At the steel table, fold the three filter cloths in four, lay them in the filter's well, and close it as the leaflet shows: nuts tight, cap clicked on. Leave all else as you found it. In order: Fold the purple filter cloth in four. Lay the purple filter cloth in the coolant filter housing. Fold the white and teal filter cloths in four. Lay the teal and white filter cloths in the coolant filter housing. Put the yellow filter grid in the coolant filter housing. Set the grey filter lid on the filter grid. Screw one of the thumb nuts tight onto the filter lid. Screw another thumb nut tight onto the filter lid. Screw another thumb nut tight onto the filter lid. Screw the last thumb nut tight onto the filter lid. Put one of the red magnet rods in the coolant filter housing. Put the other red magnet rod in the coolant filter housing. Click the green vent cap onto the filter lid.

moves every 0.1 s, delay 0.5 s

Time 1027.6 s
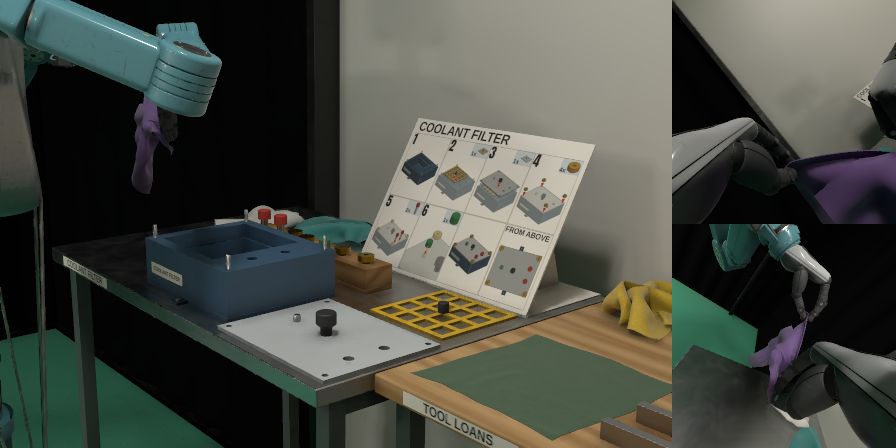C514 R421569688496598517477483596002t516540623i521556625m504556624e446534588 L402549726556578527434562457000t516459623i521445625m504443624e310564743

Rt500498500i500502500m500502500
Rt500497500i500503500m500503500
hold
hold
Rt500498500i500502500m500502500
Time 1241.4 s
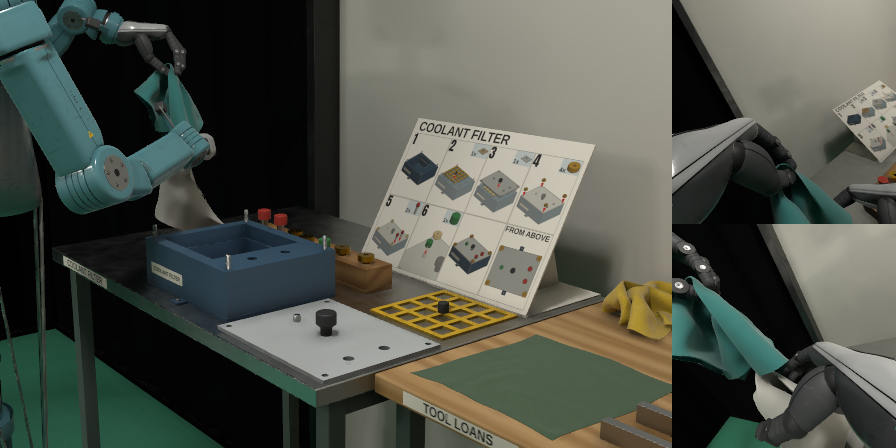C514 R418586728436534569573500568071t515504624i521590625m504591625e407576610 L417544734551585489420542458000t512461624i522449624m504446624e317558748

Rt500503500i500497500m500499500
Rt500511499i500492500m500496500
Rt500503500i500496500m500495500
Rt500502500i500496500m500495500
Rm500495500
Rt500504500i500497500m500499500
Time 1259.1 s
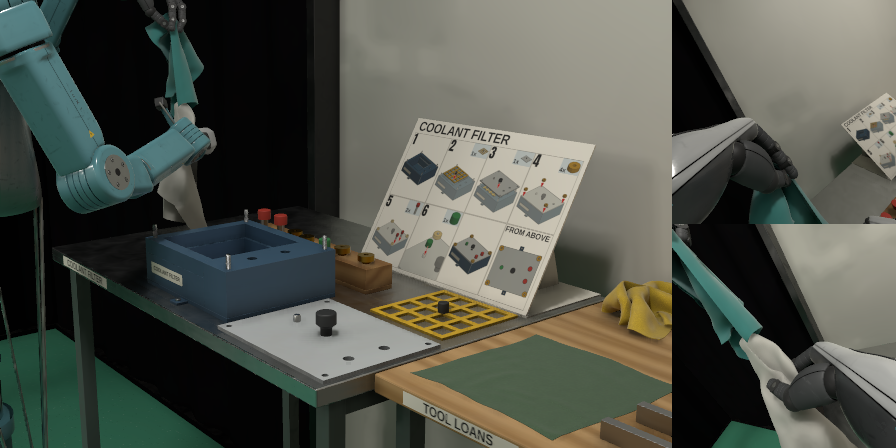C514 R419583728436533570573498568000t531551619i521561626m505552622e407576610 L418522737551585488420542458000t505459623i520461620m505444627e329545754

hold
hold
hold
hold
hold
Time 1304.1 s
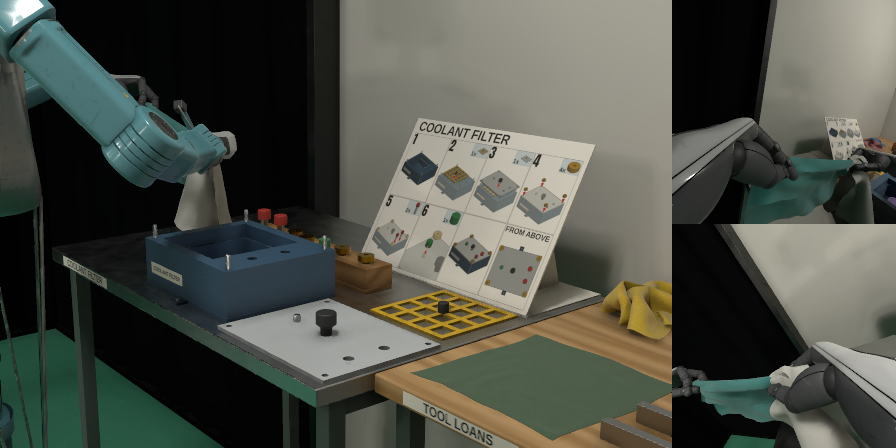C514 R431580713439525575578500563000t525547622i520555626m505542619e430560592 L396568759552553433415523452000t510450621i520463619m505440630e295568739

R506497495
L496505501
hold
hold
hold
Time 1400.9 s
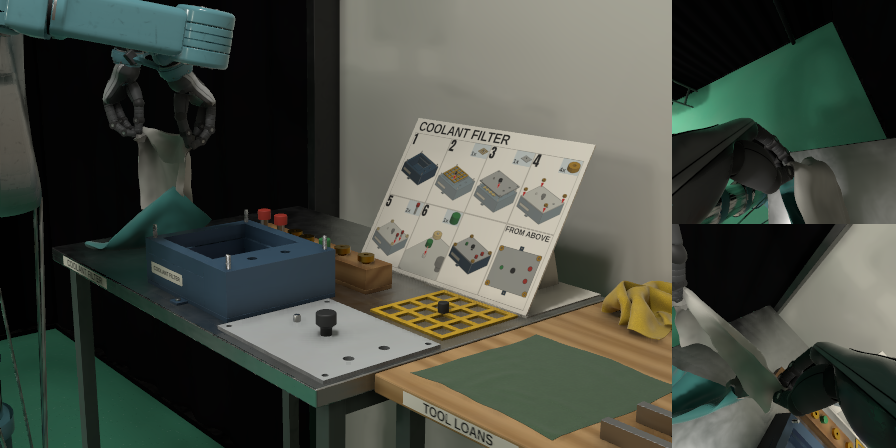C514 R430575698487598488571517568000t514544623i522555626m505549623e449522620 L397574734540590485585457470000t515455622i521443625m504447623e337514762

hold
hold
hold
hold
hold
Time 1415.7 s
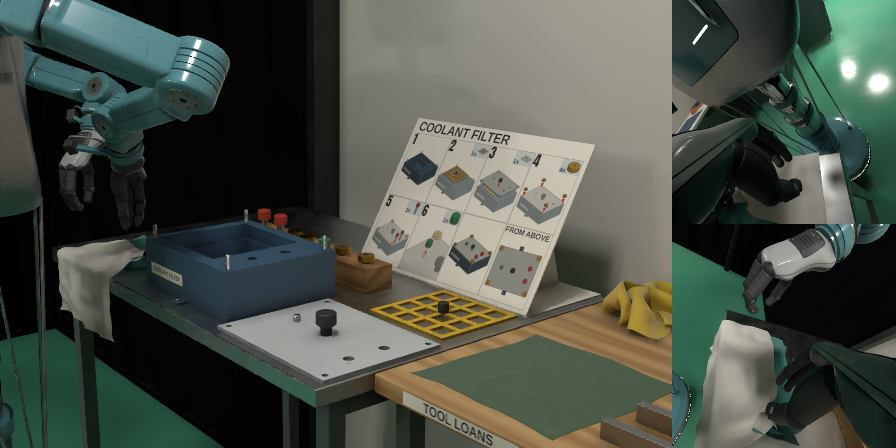C514 R403609679500599489505511599027t516527624i521569626m504569625e447535607 L373606710503599511531489595027t515474624i521433625m504430625e322540760

R500504505502487501500t500501500i500499500m500499500 L507506503498483499500t500502501i500499501m500500501
R499505505502486501500t500507498i500495499m500497499 L507506502498483499500m500501500
R499505505502486501500t500501500i500499500m500499500 L507506502498483500500t500496499i500503499m500503499
R499505506502487501500t500504499i500497499m500498499 L507506503497483500500t500499500i500502500m500502500
R500505506502487501500t500497501i500500501m500499500 L507506503497483499500i500501500
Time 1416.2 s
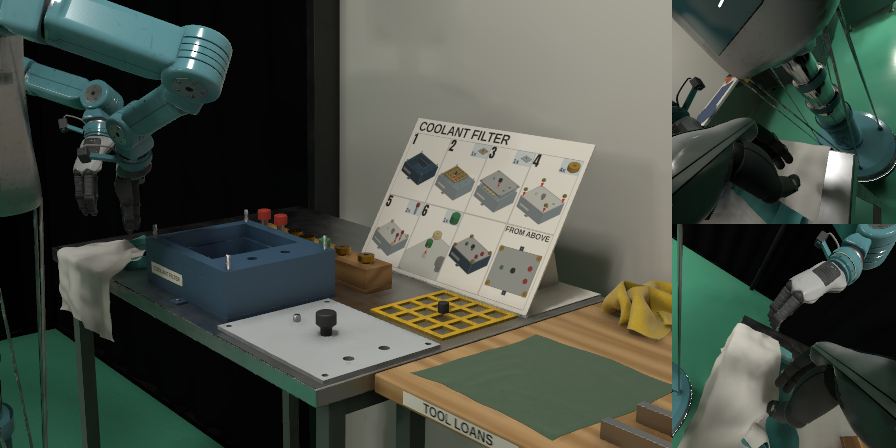C514 R402611683501600494481506598022t515529624i521565625m504567625e448531610 L376609711501600506498494600018t515468623i521436625m504433625e317542760

R500506505502487500500t500501500i500499500 L507507503498483499500t500495499i500503500m500502500
R501510504502490500500t501507499i500495499m500498500 L505512502499485500500t500501500i500499500m500501500
R500514502501492501500t500498501i500499500m500500501 L503517501499487500500t500495499i500504499m500502499
R500517501501493501500t500504499i500496499m500498500 L503520500499488499500t500502501i500500501m500502500
R500517502501494501500t499496501i500503501 L503520500499489499500t500497500i500503500
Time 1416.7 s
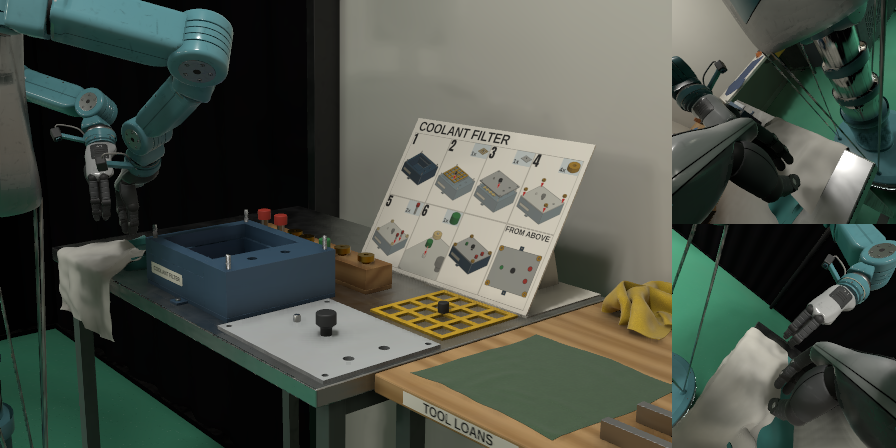C514 R402614686500600498457502590016t515533624i521562625m504564625e449526617 L380613712500600502467498594016t515468624i521437625m504436625e312544760

R500513501500496500500 L501515500499493499500t501491497i499506498m500503499
R501509500 L500510500t500502501i500499500m500500501
R501507500500500500500 L500507500
R500507500 L500507499m500499501
R500507500 L500507500e503500500
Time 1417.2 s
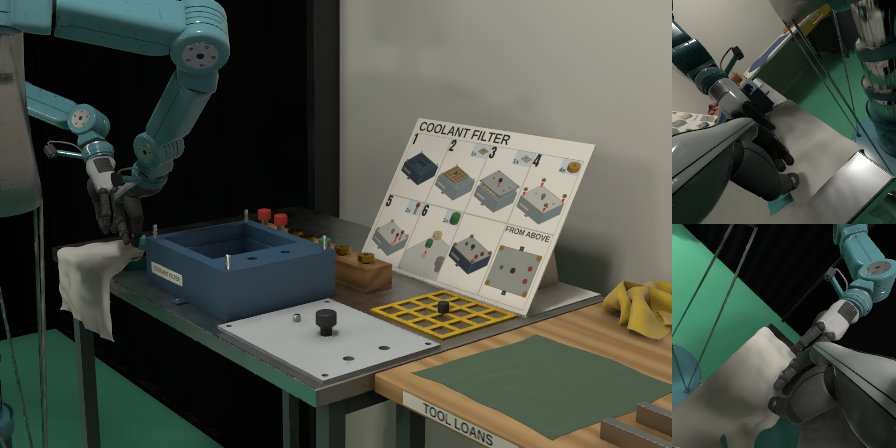C514 R402621688499600502440498580011t516535624i521558625m504562625e447521627 L383621713500600499441501581012t515466624i521439625m504438625e308548758

R499507500 L500506500t500501500
hold
R500502500 L499502500
hold
hold
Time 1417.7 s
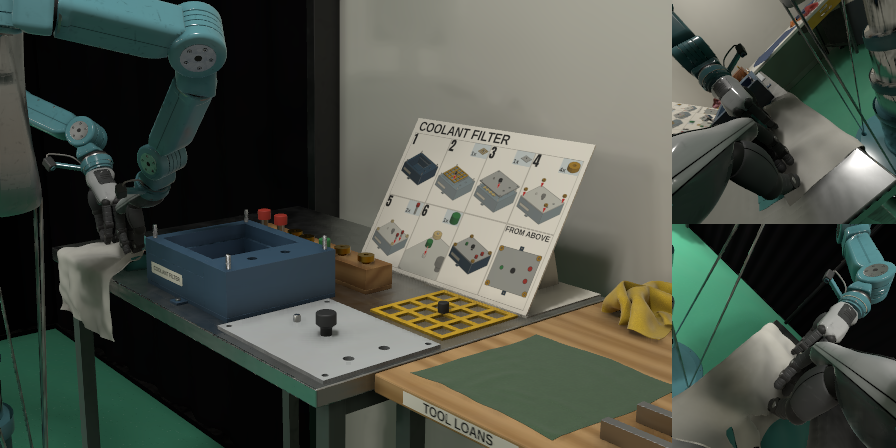C514 R402625688499600502438498578014t515532624i521561625m504561625e445523631 L383626713501600498438502578013t515467624i521439625m504438626e308551756

L500502500
hold
hold
hold
hold
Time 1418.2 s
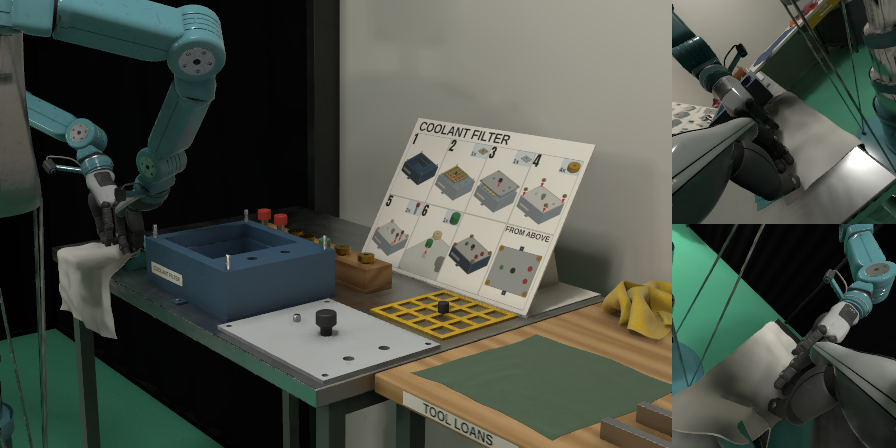C514 R402627688499600502438498579014t515532624i521561625m504561625e444524632 L383627713501600498438502578014t515468624i521439625m504439625e308551756

R504501503 L503502503
R508501506 L507502507m500499500
R513501510t500500501 L511502511t499500500
R515501512 L514501513
R516501513e493493515 L515501513
R516501513e495499508 L515502513
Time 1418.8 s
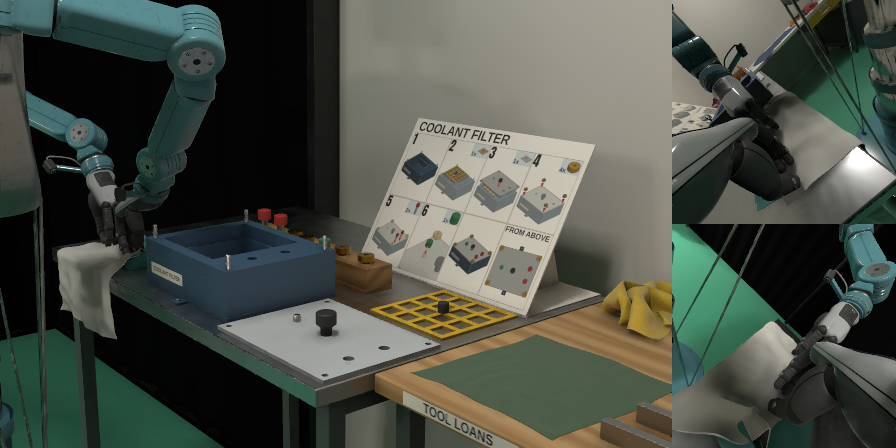C514 R402627688499600501438498579014t515532624i521561625m504561625e444524632 L383627713501600498438502578014t515468624i521439625m504439625e309551756

R516502513e496502505 L516502513
R516502513t499498500e496503505 L515501514
R516501513e497504504 L515501514t499501500
R516501513e497505503 L515502514
R516501513 L516502513
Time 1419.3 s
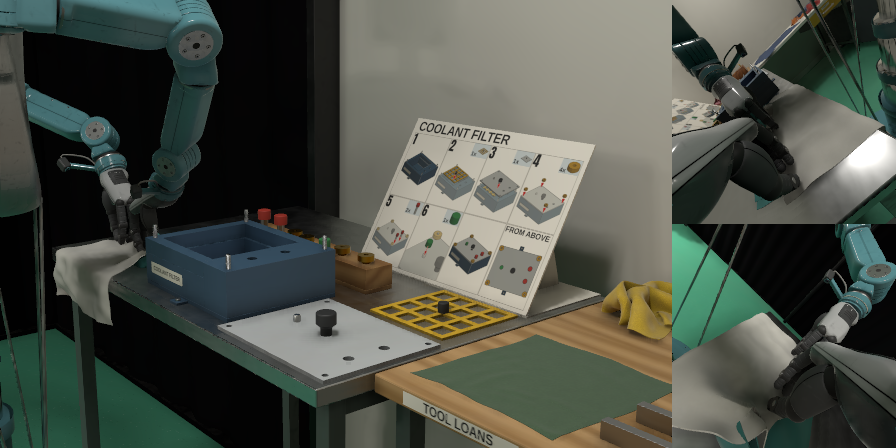C514 R408627694499600502438498578013t516533625i521561625m504561625e441520639 L390627719501600498438502578013t515467624i521438625m504438625e313551755

R516501513 L515501513t499502501
R515501513t499499499 L515501513
R515501513 L515502513
R514501512 L513502512m499500500
R511501510t499499500 L511502510
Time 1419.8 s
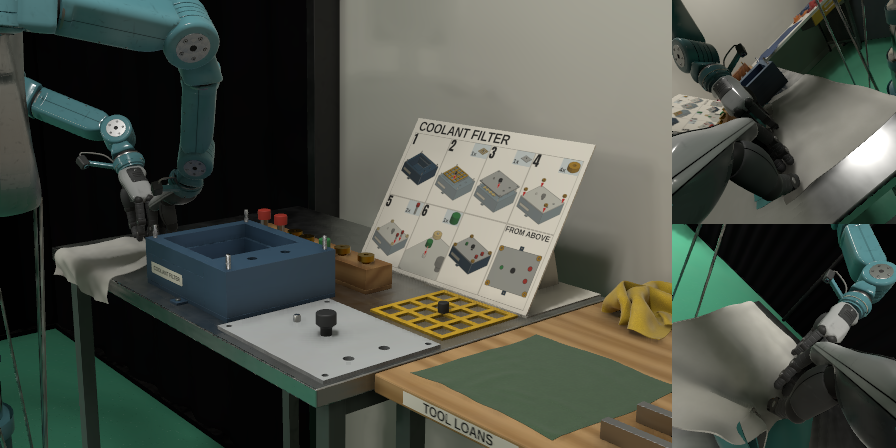C514 R416627701499600501438498578014t516532625i521561625m504561625e439521642 L398627726501600498438502578013t515467624i521439625m504438625e319551754

R506501506t500502500i500498500 L506502506
Rt500506499i500495499m500499500 L502502503t500502500
Rt501510497i500493498m500497499 Lm501501500
Rt501509498
Rt500504499i500498499
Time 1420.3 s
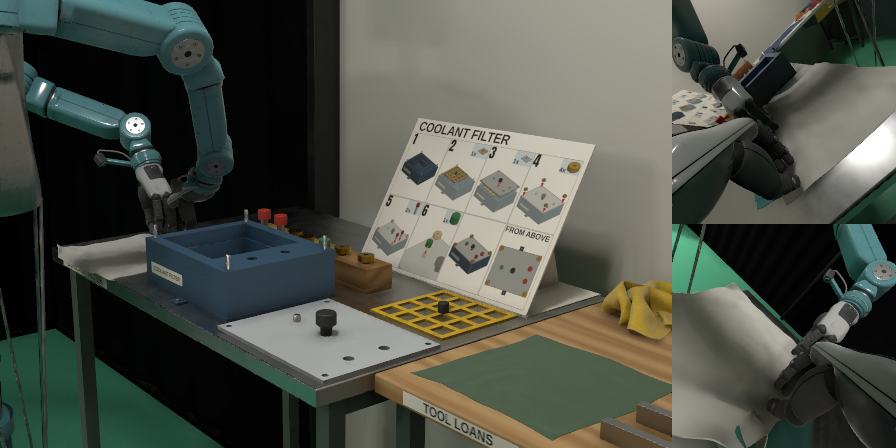C514 R424627707499600501438498578015t515532624i521561625m504561625e436523646 L405627732501600498438502579014t515467625i521438625m504438625e327551751

Rt500498501i500501500
Ri500502501m500500501
Rt499496501i500502501m500501501
Rt499496501i500502501
hold
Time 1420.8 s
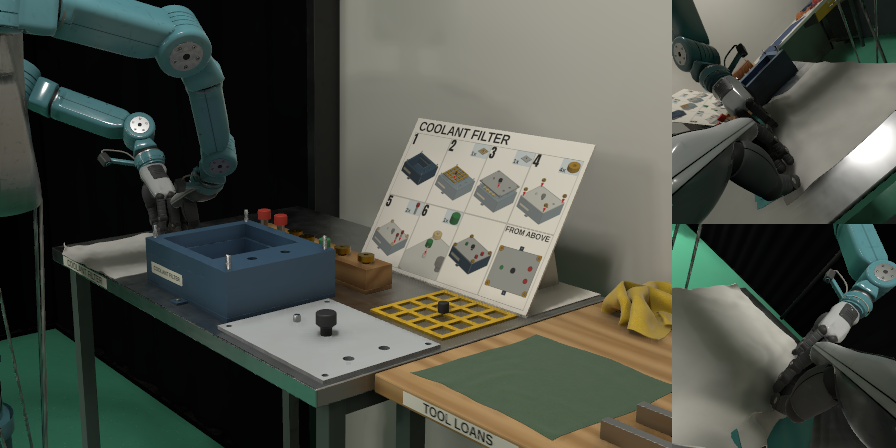C514 R425627708499600501438498579001t516541622i521555624m504559624e435525646 L406627733501600498438502578014t515468624i521439625m504439625e329551750

Lm500499501
Rt500498501
R501500501 L500502502
R503500504 L502502504
R503499504e500504498 L502500504
R502496502e503500496 L501496503
R501489500500502500500t500499500i500501500e507491494 L499491501500498500500t499502501i500499500m500499500
R499481497500504500500t500498500i500503500m500501500e511481491 L497484499500496500500t500501500
R498476495500506500500t500496500i500505500m500503500e514476487 L496480498500494500500i500498500m500498499
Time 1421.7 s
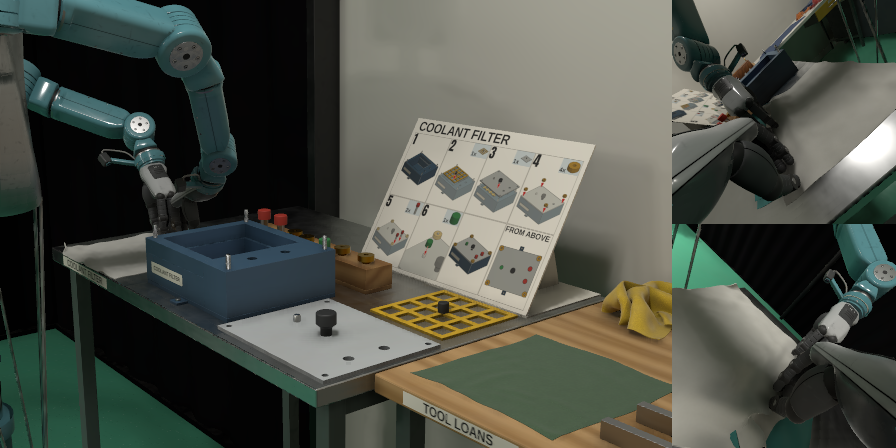C514 R425627709499600502438498579008t515535624i521557625m504559625e435524646 L407627734501600498438502578014t515468624i521438625m504439626e329551750

R498475494500507500500m500504500 L496479498500493500500i500499500
R496480492500510500500t500496500i500505500m500504500 L493484496500491500500t500501500i500498500m500498500
R493489488500513500500 L488490493500487500500
R490495483500516501500t500497500i500503500m500503500 L484495490500484501500t500503500i500497500m500498500e477492512
R489497482500517501500 L483496489500483501500i500498500m500498500
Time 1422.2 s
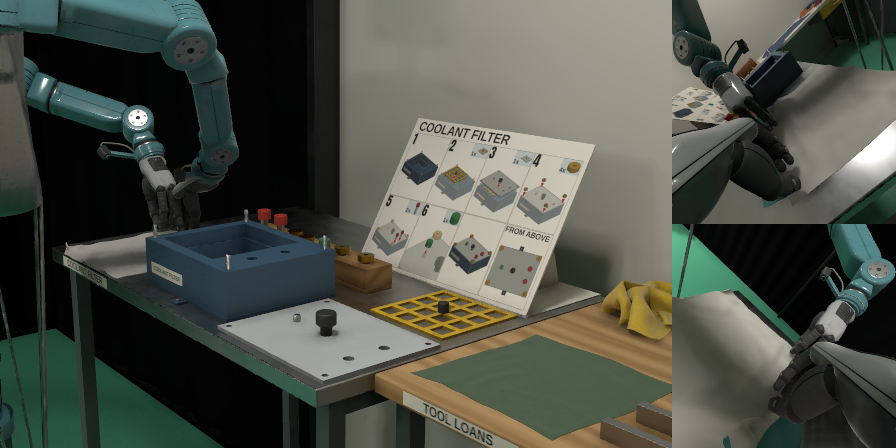C514 R426621709499600501441498581011t515533624i521559625m504560625e437521644 L406622734501600499435502576017t515470625i521438625m504438626e327549752

R490497482499517500500t500497500i500502500m500503500 L483496489500483500500t500503500i500497500m500497500
R490497482499517500500 L482497488499482500500
R489496482500517500500t500497500i500503500m500503500 L483496489499482501500t500503500i500498500m500497500
R489497482500517500500 L483496489500483501500
R490497482499517500500t500497500i500503500m500503500e506510481 L484496489500483501500t501503500i500498500m500497500
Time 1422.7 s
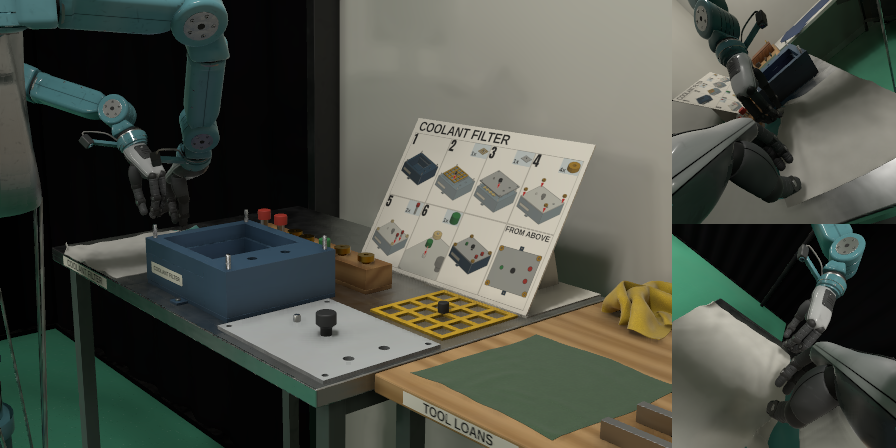C514 R423614703500600502459498591021t515529624i521565625m504564625e444511637 L401616732501600500421501562020t515471625i521435625m504436625e317545758

R490497482499517500500e505516478 L483497489500483500500i500498500
R490497482499517500500t500497500i500503500m500502500e504520476 L483497490500483500500t500503500i500497500m500498500
R490497482500517500500e502523477 L483497490500482501500t500502500
R490500482500516500500m500501500e500524481 L485499489500483500500i500498500m500499500
R490504484500515500500 L486502489501484500500t500501500m500499500
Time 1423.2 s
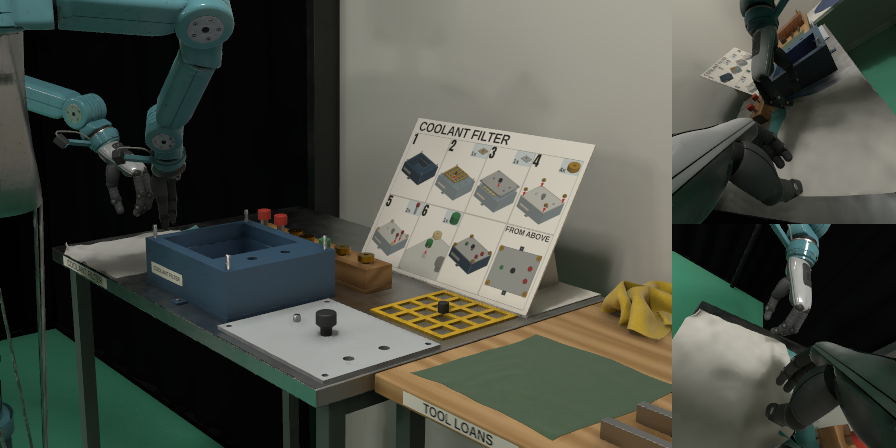C514 R417612694500600501489499599028t515526624i521568625m504568625e448511628 L392614725500600500406500534027t515475625i521432625m504432625e305546760

R489507485500515500500m500501500 L486505489501485500500m500499500
R489507485501515499500 L486506489500485500500
R489507485501515499500t500499500i500501500m500501500 L486507489500485500500t500501500i500499500m500499500
R489508484500515500500 L486507489500485499500
R489508485500515500500m500501500e492520500 L486507489501485499500t500501500m500499500
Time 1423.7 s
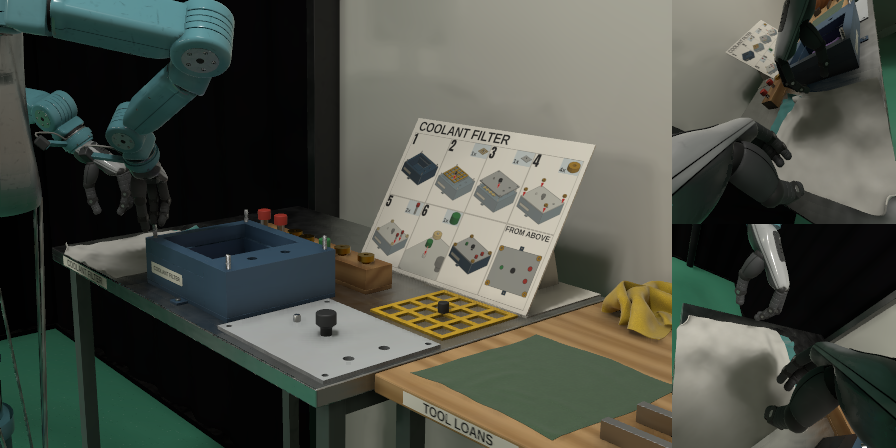C514 R412611683500600500524500597034t515522624i521572625m504571625e450522616 L383612719500600500400500500034t515478625i521429625m504429625e295553755

R489508485500515500500t500499500e491520502 L486506489501485500500t500501500
R489508485500515499500e490521501 L486506489500485500500t500501500i500499500m500499500
R489508485500515499500e489522500 L486506489500485500500
R491509487501512500500e490519499 L488508491500488500500
R495511491500508500500 L492510494500492500500
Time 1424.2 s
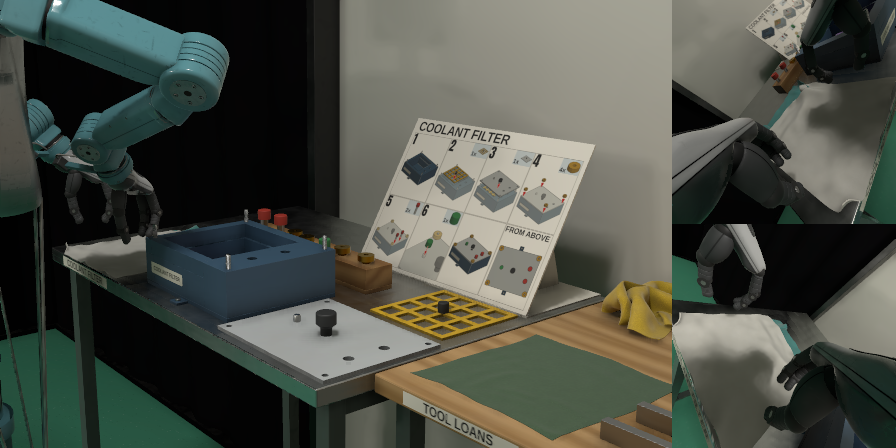C514 R406615675500600501550499587036t515522624i521572625m504572625e447534612 L375615713501600500404501472036t515478624i521428625m504428626e290561747

R498509496500504500500 L496509497501496500500
R499504499500502500500
hold
L500500500500500500500
hold
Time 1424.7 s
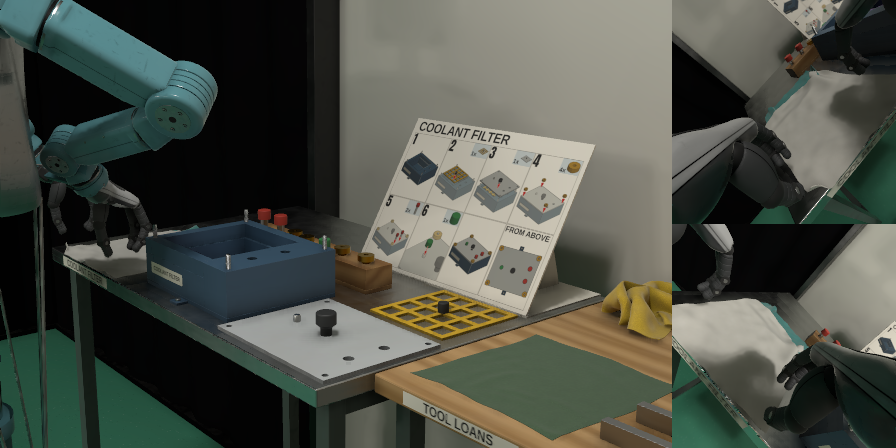C514 R401619667501600502570498572037t515521624i521573625m504573625e441545612 L369619708501600500414501449037t515479624i521427625m504427626e286568737

R501501500 L500501499500504500500
R502502499 L498501498500510501500e499491511
R503503498 L497501497499515501500
R503503498 L497501496499517501500
R502503498 L497502496499518501500
R502502498 L497502496500517500500
